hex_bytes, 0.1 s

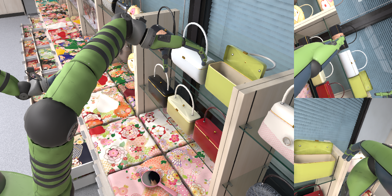R 125 399 755, 47 87 18, 87 -41 -29, 118, tips 15 -28 141, 23 111 144, 6 110 144. L -262 510 874, 94 -16 -28, -30 -7 -95, 31, tips 63 -122 85, 27 -162 112, 4 -174 119. Camera 1935, 0 58 82, 100 0 0

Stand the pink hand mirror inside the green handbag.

7A97298C78677B98E0000800800800800800800800800800800800800800800800BBD800800800800800800800800800
